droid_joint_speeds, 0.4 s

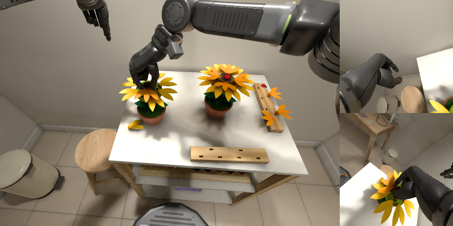R joints 108 9 -101 78 127 -55 -36, 457 109 1014, -1 -3 -100, -10 99 -3, 1, tips 15 35 125, 16 59 125, 6 44 72, -10 41 64, -21 39 58. L joints 120 39 -109 80 78 -74 63, 622 263 1094, 0 0 -100, -94 -35 0, 8, tips 15 -31 125, 16 -63 126, 7 -44 74, -10 -41 66, -21 -39 59. Torso joints 277. Base. Head 5 49. Camera 97 8 1359, 61 5 -79, 8 -100 0

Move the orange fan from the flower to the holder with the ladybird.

[0.00, 0.00, 0.00, 0.00, 0.00, 0.00, 0.00, 1.00, 0.000, 0.000, 0.000, 0.000, 0.000, 0.000, 0.000, 0.000, 0.000, 0.000, 0.000, 0.000, 0.000, 0.000, 0.000, 0.00, 0.00, 0.00, 0.00, 0.00, 0.00, 0.00, 0.92, 0.000, 0.000, 0.000, 0.000, 0.000, 0.000, 0.000, 0.000, 0.000, 0.000, 0.000, 0.000, 0.000, 0.000, 0.000, 0.000, 0.000, 0.000, 0.000, 0.00, 0.00]
